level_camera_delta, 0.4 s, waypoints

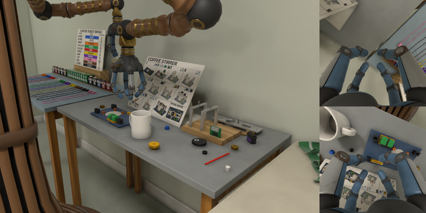R -139 316 1145, -1 100 1, -31 -1 95, 50, tips 0 -35 179, 35 0 179, 0 35 179, -35 0 179. L -242 186 1579, 0 100 0, -76 0 -65, 42, tips 0 31 179, 31 0 179, 0 -31 179, -31 0 179. Base. Camera 452, 0 31 95, 100 -1 0

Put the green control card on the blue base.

R629490427499514500500t500500501i500500500m500500500r499500500 L500500500500500500501t500501500i501500500m500499500r500500500 B500500500
